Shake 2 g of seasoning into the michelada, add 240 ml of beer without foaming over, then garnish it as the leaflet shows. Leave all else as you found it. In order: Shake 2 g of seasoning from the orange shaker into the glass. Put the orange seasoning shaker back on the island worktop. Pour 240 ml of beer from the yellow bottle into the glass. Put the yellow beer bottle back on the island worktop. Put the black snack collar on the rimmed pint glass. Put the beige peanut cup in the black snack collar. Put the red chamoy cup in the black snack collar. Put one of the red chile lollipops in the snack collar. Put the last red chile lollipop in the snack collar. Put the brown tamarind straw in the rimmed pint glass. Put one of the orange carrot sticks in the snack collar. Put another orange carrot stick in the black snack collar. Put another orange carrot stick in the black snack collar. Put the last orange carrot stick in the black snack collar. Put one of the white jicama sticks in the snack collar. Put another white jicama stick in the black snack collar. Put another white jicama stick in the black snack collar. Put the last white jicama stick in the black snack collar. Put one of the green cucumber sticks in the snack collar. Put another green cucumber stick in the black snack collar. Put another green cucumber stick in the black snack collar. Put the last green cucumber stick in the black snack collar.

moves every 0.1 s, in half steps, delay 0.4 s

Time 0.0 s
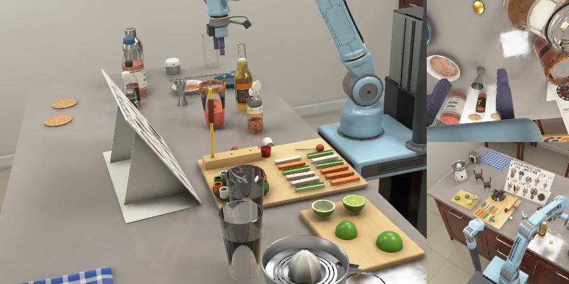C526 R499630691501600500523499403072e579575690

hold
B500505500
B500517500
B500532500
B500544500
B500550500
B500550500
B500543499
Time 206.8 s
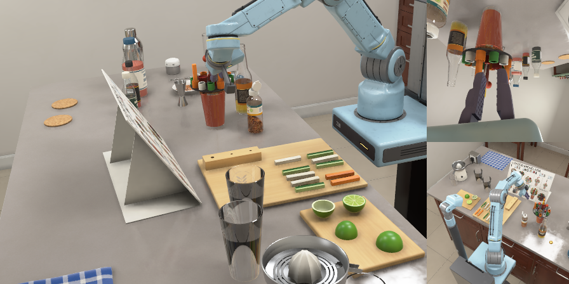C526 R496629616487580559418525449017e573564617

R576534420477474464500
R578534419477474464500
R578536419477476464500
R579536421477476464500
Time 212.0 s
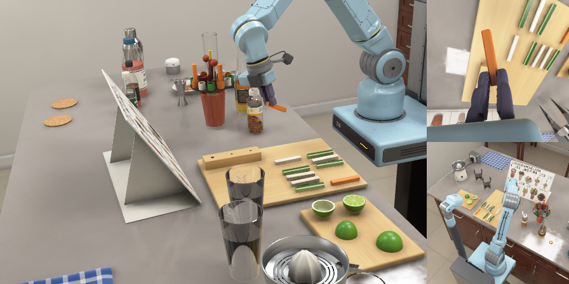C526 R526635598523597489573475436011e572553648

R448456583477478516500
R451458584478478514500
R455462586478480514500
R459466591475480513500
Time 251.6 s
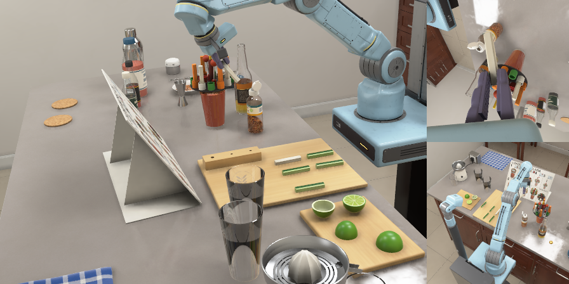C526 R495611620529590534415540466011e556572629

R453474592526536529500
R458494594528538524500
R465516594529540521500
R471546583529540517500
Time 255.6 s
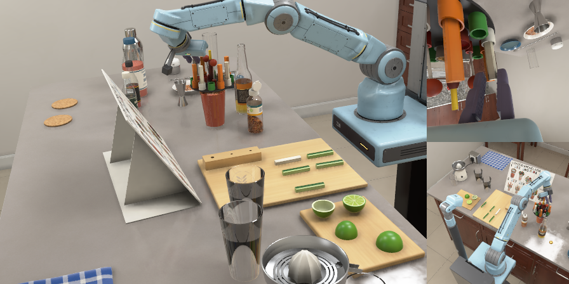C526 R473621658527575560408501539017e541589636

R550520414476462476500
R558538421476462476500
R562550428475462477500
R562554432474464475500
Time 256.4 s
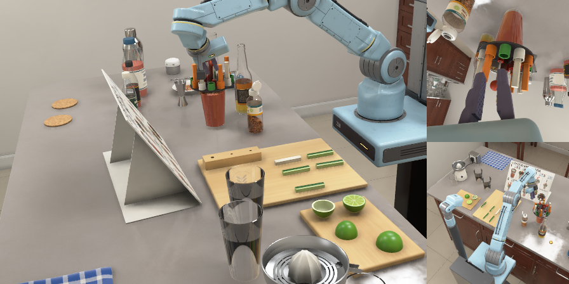C526 R492627627523585547407534483017e556572629

R549538434472460476500
R548536435472460476500
R547536433472460476500
R547536433472460476500
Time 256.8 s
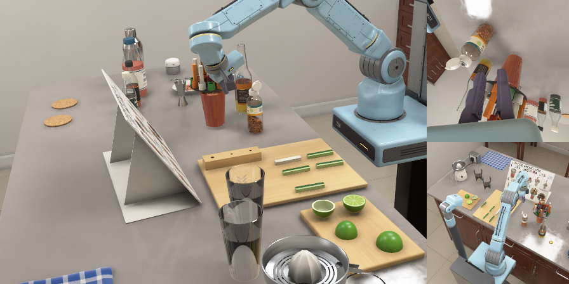C526 R505638611526590534427542446017e560569629

R548534432472460476500e487514497
R548534432472460476500e485518497
R547534433473460478500
R548534432473460478500
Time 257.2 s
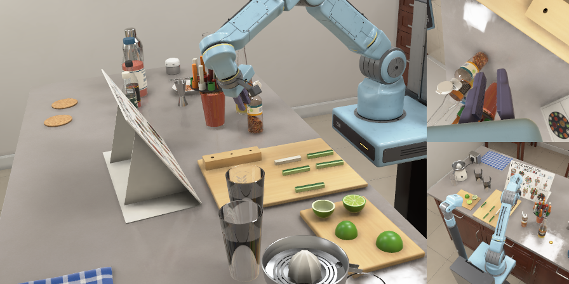C526 R515646596534591524456538419017e559570628

R548534432472460476500
R544534437473460478500
R540538443473460478500
R534538453474462480500
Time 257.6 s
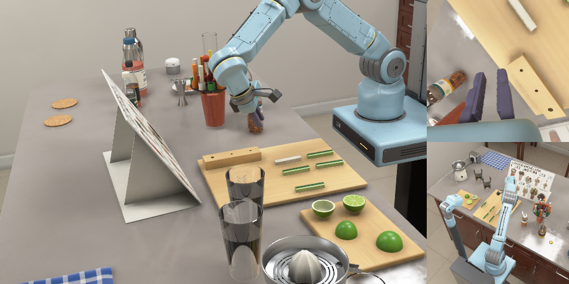C526 R524652583541589518484527405017e556574626

R522538473480472483500
R511534490487482489500
R502520499
hold
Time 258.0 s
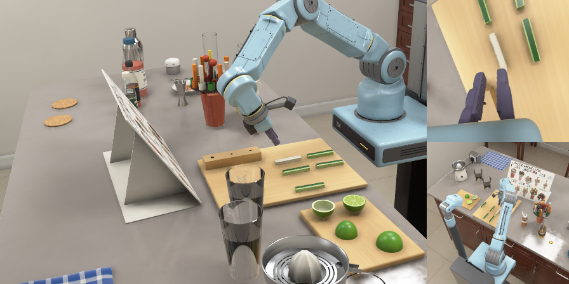C526 R533661570552584514519504402017e551582622

hold
R500514509500498500500
R498530517500496500500
R496538513
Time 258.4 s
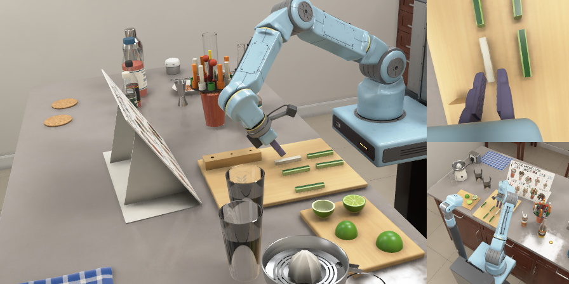C526 R534665570554583514525500403017e549586621

R496536506500500500492
R497524504
R497508504
R499500503
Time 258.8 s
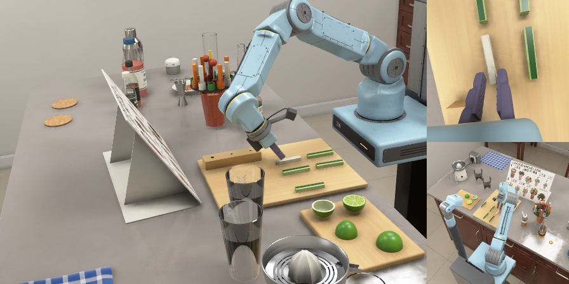C526 R534671572554583515526500404017e547588621

R499500503500500500496
R500500500500500500496
R500500500
hold
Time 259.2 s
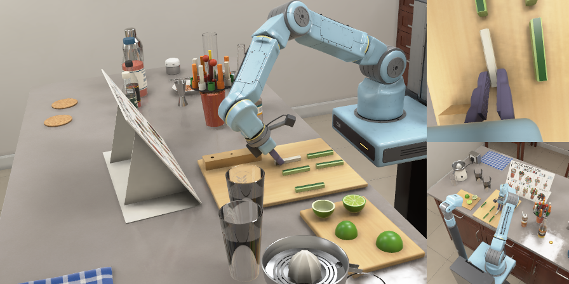C526 R533673572554583514526500403012e546590621

hold
R498478501498500501500
R498452505497498504500
R493428517490494512500e523442536
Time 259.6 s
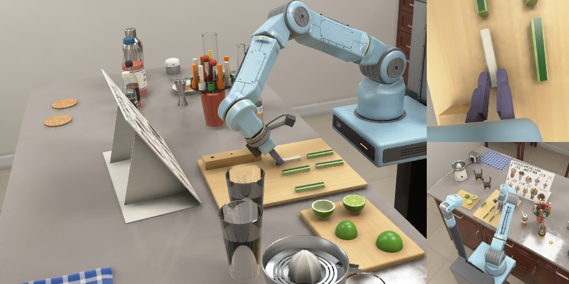C526 R533673573554583514526500403011e546589621

R486414530483488520500e532424553
R481406541482486525500e544416563
R480408544482486525500e550418562
R477412548484484526500e552426561
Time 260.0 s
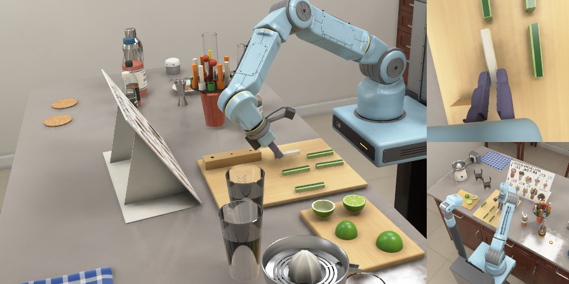C526 R533664574550585513528498404011e549583625

R476414553484484526500e556430561
R474416558484482526500
R473416561486480525500
R473420566490478523500
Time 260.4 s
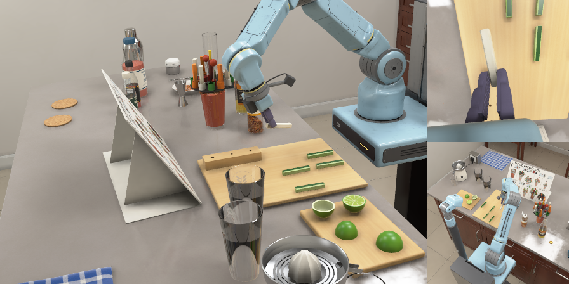C526 R528644584532595505540491409011e559565639

R474426567490478521500
R472430573493476517500
R471432578497474515500
R471438583497472513500
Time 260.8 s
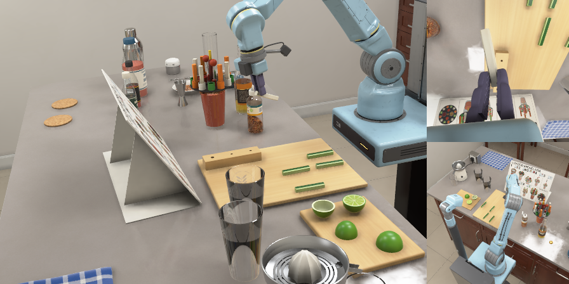C526 R522625599511599497556491418011e572553651

R471446584497470508500
R470454590496468505500
R466462592491468505500
R469472593481466507500
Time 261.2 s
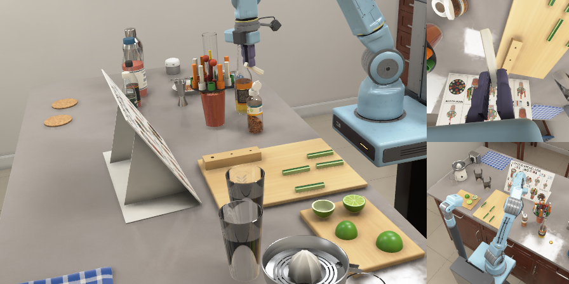C526 R516611616502600495572495431011e582547660

R467480593471466508500
R466488587463468510500
R467496580459470512500e494514575
R470502572455474514500
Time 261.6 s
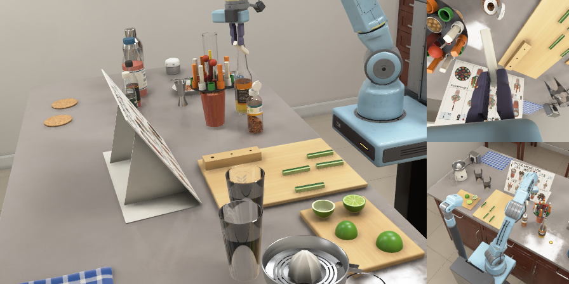C526 R510603635500599485587493452011e586545668

R467506571454476515500
R468516568452478516500
R472530564450480517500
R485550550452484516500
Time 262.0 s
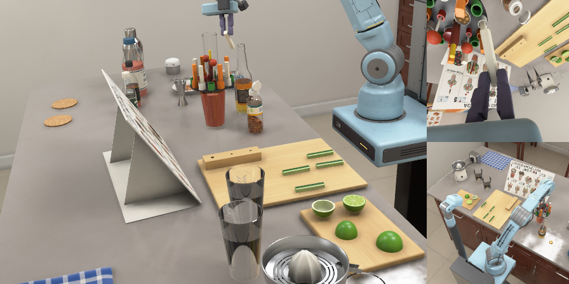C526 R504602650498591458595490472011e584548684

R495566534454484515500
R500562518465488511500
R502548508479492507500
R503526501490496503500
